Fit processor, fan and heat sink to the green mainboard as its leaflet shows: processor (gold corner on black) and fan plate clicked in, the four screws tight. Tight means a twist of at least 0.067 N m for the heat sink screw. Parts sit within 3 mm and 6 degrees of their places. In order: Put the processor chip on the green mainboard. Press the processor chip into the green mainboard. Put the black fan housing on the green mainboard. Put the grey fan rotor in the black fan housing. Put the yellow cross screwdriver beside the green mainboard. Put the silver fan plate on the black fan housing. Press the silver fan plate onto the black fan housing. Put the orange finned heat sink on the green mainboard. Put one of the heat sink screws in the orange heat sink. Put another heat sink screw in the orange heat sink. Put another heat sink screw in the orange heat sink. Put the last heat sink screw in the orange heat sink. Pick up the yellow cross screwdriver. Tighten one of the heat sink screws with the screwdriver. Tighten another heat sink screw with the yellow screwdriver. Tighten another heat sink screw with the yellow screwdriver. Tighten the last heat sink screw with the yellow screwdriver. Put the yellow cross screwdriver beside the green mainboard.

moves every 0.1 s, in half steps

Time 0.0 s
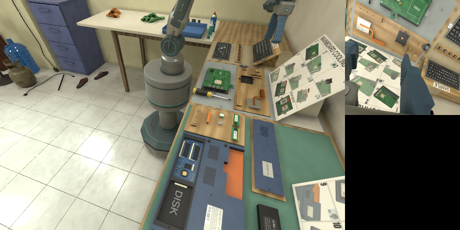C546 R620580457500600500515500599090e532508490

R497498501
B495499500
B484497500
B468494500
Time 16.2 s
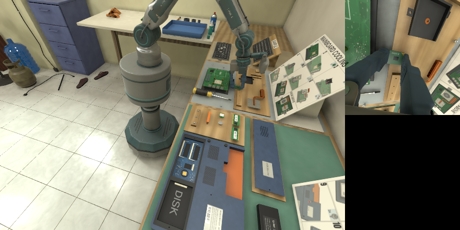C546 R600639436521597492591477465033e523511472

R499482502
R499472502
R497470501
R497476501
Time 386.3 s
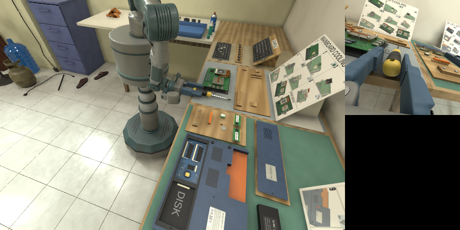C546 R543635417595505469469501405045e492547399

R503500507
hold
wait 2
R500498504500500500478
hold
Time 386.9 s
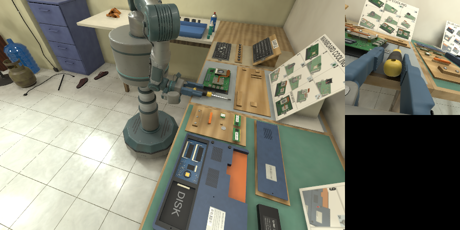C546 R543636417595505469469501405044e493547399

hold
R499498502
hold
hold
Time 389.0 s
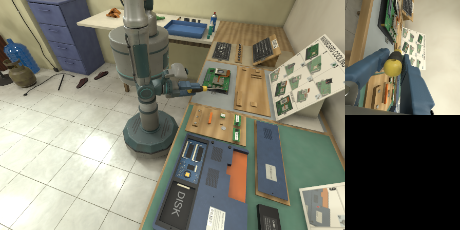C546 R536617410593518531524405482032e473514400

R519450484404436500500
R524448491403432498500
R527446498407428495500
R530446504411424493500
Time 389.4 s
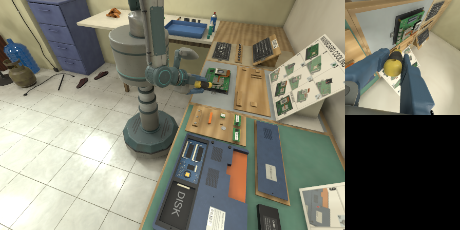C546 R541608408573545552512417554032e482494410

R532446510414420492500
R534450518418418492500
R534452525424414491500
R533456530427412489500
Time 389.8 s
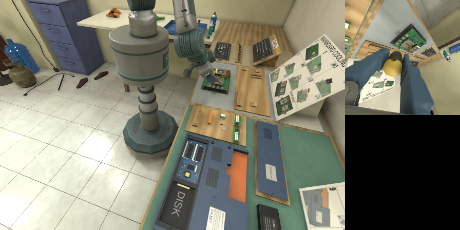C546 R548599411545572553465459584032e493478426

R531460533432410489500
R528464538436408489500
R526468542441404490500
R524474545445402490500
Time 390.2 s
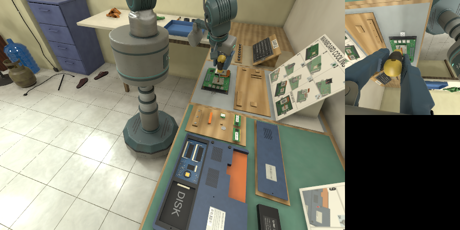C546 R554592418520590538415497553032e500466444

R521476546449402492500
R518480548455402494500
R514482550457400493500
R510486553461400495500
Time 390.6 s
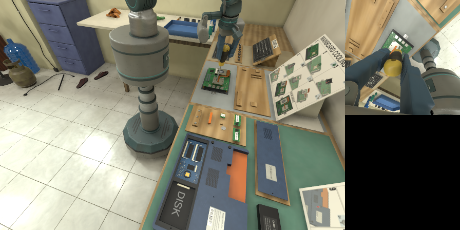C546 R558589428506598516401508485032e503459459

R507490551464402497500
R504502544474418501500
R504512533485440502500
R501510517493468500500
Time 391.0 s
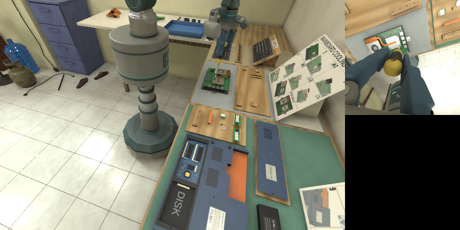C546 R559590435500600501422501437032e504456469

hold
hold
hold
R499498502500500500500
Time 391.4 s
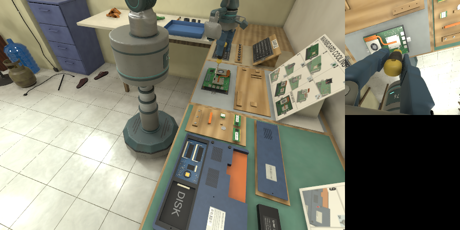C546 R559591435501600501424502435032e504456469

hold
hold
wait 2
R498504503499500502500
R497512505
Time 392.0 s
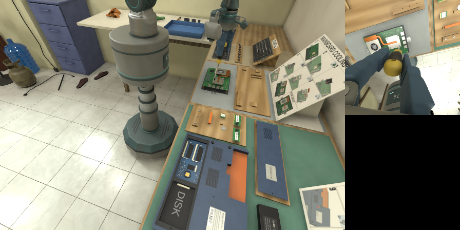C546 R559591435501600501424501435032e504456469

R497514505
R498508503
R499504502
R499504502
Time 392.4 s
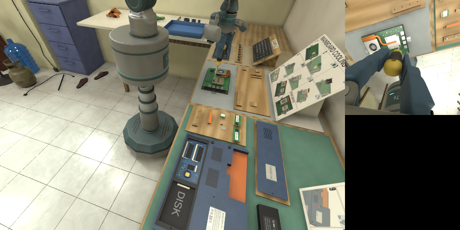C546 R559593436500600501424500435032e506457469

hold
hold
R494504506500544500500
R489504510500588500500
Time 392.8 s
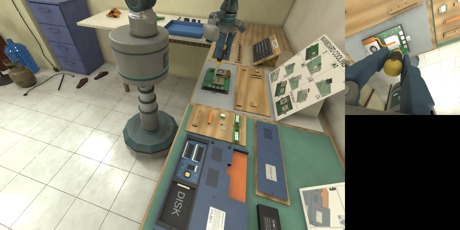C546 R558594436500600501413500450032e506457469

R489504514500612500500
R492504514500606500500
R495504511502572501500
hold
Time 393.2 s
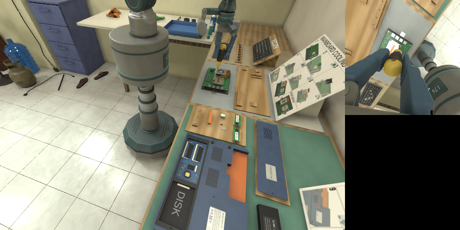C546 R557594438500600500400500508032e505456470

hold
hold
R497504510500546500500
R498504515500592500500
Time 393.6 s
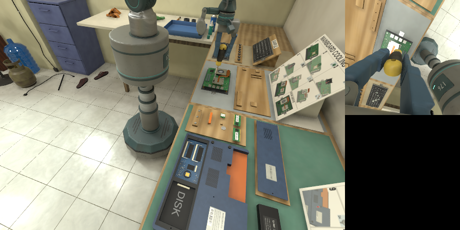C546 R557594438500600500404500527032e505456470

R499504518500616500500
R501504517501616498500
R505504515501618498500
R508504514503618499500
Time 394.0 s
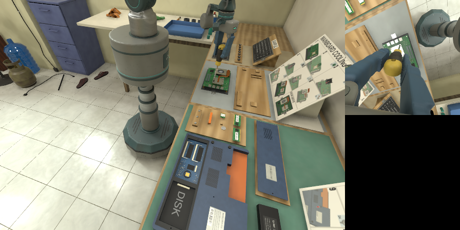C546 R558594441500600500453500588032e505456471

R510504511503618499500
R511504509503618499500
R510502506503618499500
R511502505501618498500
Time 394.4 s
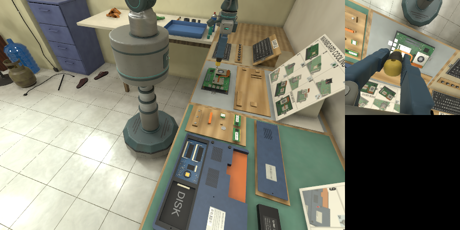C546 R561594442499600500532501595032e507457472

R511502502501618498500
R510502499501618498500
R510500495502618497500
R509500494502618497500
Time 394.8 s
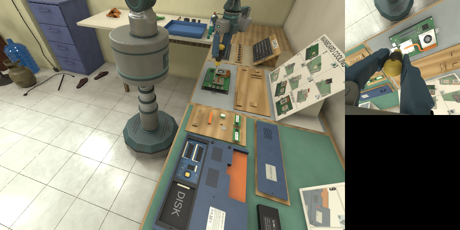C546 R563594441499600500591501542032e508458471

R505502491501618498500
R503502490501618498500
R500502488501618498500
R498502487501618498500
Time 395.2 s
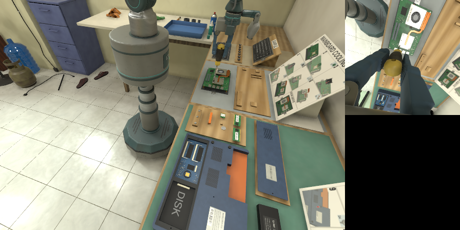C546 R564594438499600501593501463032e509459470

R496502488499616497500
R492502490498616499500
R489502491498618499500
R488502493500616500500
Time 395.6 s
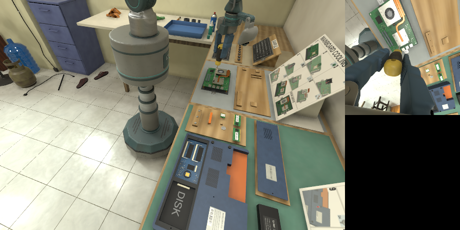C546 R563594436500600501537501407032e509459468

R487502494500602500500
R489500498500584500500
R490500501500564500500
R492500502500548500500
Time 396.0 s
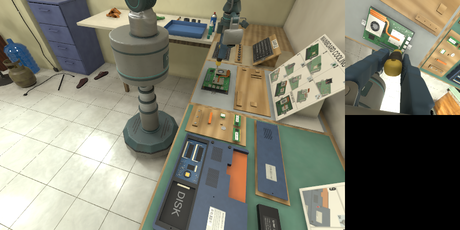C546 R561594435500600501484501401032e507458468

R493500503500534500500
R493500503500524500500
R496500502500514500500
hold
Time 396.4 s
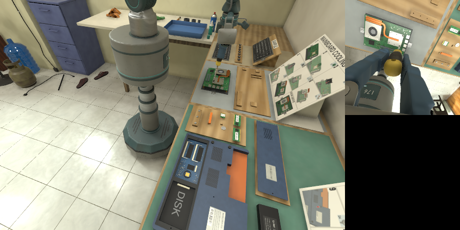C546 R561594435500600500469500405032e507458468

hold
R498494503
R498490503500490500500
R504488505500450500500
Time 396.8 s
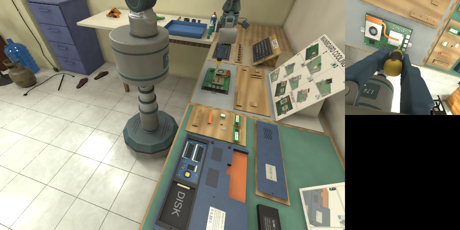C546 R561593435500600500474500404032e507458468

R509490505500406500500
R512494507500380500500
R512496512500376500500
R510498515498376499500
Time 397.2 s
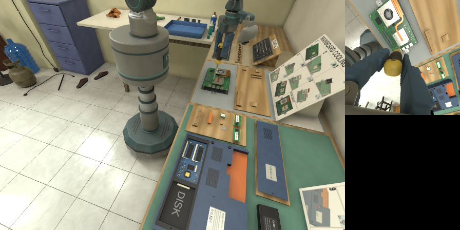C546 R563592437499600500552501414032e508458469

R507498516499374497500
R502496515501374498500
R500496516500374500500
R496496519500374500500
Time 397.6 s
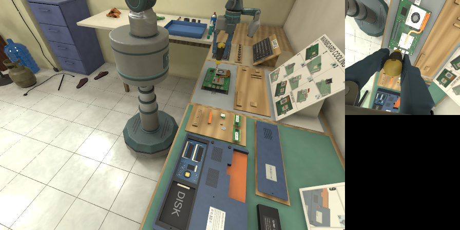C546 R564592439500600500599500485032e508458470

R492498516500374500500
R489496514502374501500
R486498512502374501500
R485496510500374500500
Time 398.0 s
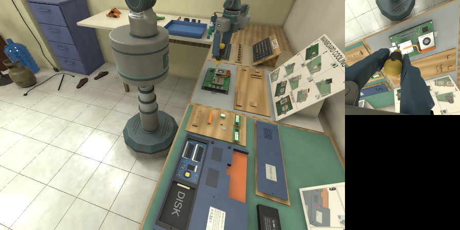C546 R562593442500600501575500566032e507457472

R484498507500374500500
R484496504500374500500
R483498501500374500500
R483496497500374500500
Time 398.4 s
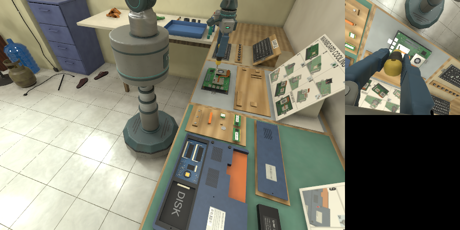C546 R559592442500600501497499600032e505456472

R485498493499374502500
R487498490497374501500
R490498489498374499500
R494496487500374500500
